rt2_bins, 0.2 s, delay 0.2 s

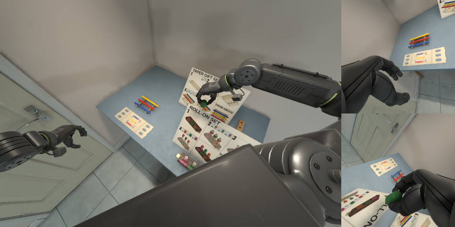R 378 -302 361, 0 0 -100, 71 71 0, 17, tips 13 25 104, 20 54 105, 5 54 105, -9 36 47, -18 35 43. L 424 241 319, 0 0 -100, -94 33 0, 36, tips 13 -15 104, 20 -63 105, 6 -63 105, -8 -34 55, -18 -32 50. Base. Camera 121 -28 758, 53 -22 -82, -38 -92 0

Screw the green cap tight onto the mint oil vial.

0 116 135 113 128 128 142 248 128 128 128 128 128 128 128 128 128 128 128 128 128 128 128 128 128 128 128 128 128 142 128 128 128 128 128 128 128 128 128 128 128 128 128 128 128 128 128 128
